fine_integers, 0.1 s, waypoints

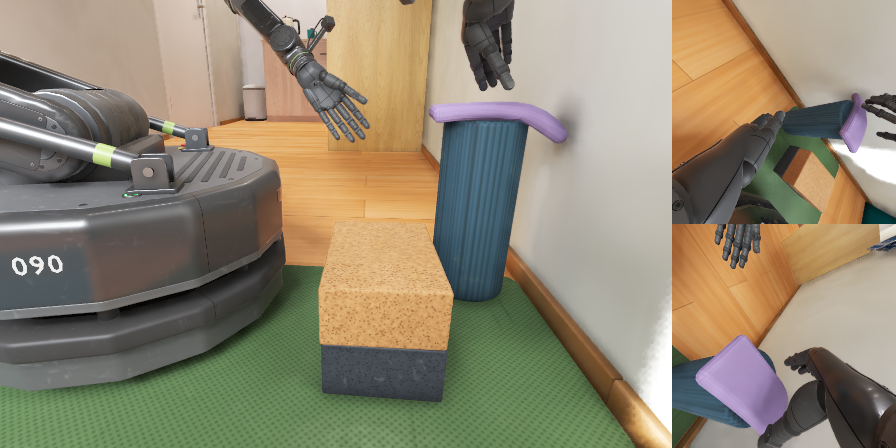R 605 -72 377, 43 -12 -89, 27 96 0, 96, tips 15 -12 123, 21 106 124, 4 107 125, -12 107 122, -28 104 102. L 390 147 344, 3 -97 -25, -67 -21 72, 30, tips 56 -104 75, 27 -143 97, 5 -154 102, -18 -144 98, -39 -123 86. Camera 243 -662 372, 16 93 -34, 98 -17 0
60467,-7152,37736,3621,26552,-850,9600,1536,-1224,12302,2103,10559,12426,400,10668,12526,-1237,10665,12173,-2802,10444,10213,38970,14653,34381,17450,-6450,5394,2960,5554,-10368,7485,2695,-14305,9694,480,-15352,10202,-1756,-14445,9783,-3942,-12251,8579

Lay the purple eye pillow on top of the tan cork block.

60862,-7246,35809,3620,26564,-861,9600,1562,-1184,12245,2118,10574,12407,393,10622,12522,-1230,10646,12178,-2871,10461,10158,38978,14609,34378,17475,-6408,5327,2919,5593,-10382,7446,2609,-14188,9781,473,-15349,10206,-1753,-14383,9841,-3948,-12242,8585
